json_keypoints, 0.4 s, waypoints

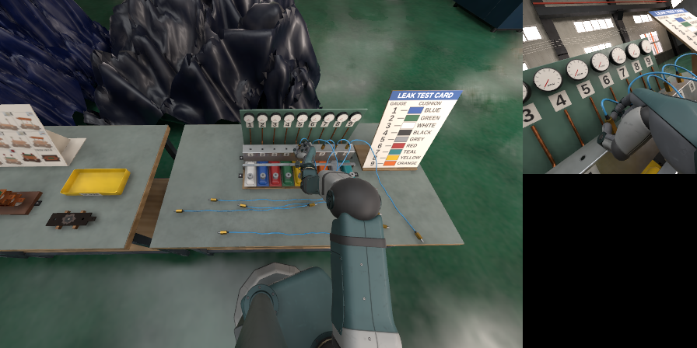R 317 695 889, -22 92 -32, 93 29 21, 0, tips 21 38 105, 19 61 107, 7 45 63. Base. Head 70 60. Camera -39 234 1566, 17 47 -86, 94 -34 0
{"arm": {"points": [342.9, 584.2, 927.1, 307.7, 692.0, 886.6, 326.4, 697.8, 890.7], "thumb": [21.1, 38.3, 105.5], "index": [18.6, 60.7, 106.8], "middle": [6.6, 45.5, 62.5]}, "base": [0.0, 0.0, 0.000], "head": [1.226, 1.046]}

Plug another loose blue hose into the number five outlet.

{"arm": {"points": [342.7, 584.4, 911.8, 307.7, 692.0, 870.6, 326.4, 697.8, 874.7], "thumb": [20.2, 56.5, 93.8], "index": [21.8, 42.8, 96.7], "middle": [6.7, 45.1, 61.7]}, "base": [0.1, 0.0, 0.000]}
